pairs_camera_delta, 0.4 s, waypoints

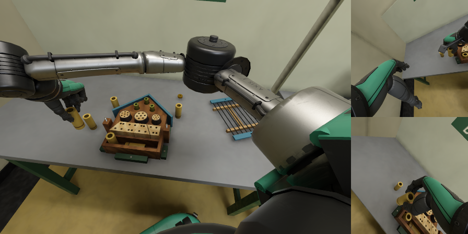R -305 -10 413, -10 68 73, -24 -73 64, 23, tips 15 29 124, 24 67 125, 6 67 125, -10 43 56, -22 42 51. L -469 -8 125, -5 67 74, 31 71 -62, 96, tips 15 12 123, 21 -106 124, 4 -106 125, -13 -107 122, -28 -104 102. Base. Head -28 43. Camera 505, 4 -67 -74

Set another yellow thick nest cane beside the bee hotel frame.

R: position x=-56 y=+48 z=+59 rotation rx=+0.4 ry=-0.4 rz=+0.3 grip=-15 thumb thumb_x=+1 thumb_y=+8 thumb_z=-2 index index_x=-1 index_y=-7 index_z=-2 middle middle_x=+0 middle_y=-2 middle_z=-1 ring ring_x=+0 ring_y=+0 ring_z=+0 little little_x=+0 little_y=+0 little_z=+0 | L: position x=+0 y=+0 z=+0 | base forward=+0 left=+0 turn_left=+0.0
